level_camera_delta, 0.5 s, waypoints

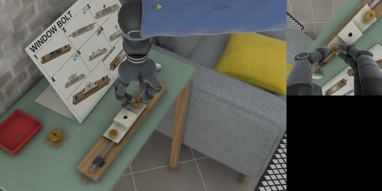R -16 913 738, 0 100 0, -99 0 -15, 28, tips 0 -26 176, 15 25 178, -15 25 178. Base. Camera 992, 0 77 64, 100 0 0

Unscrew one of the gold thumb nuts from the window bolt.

R499504498499614500494t500505500i500496500m500496500 B500500500
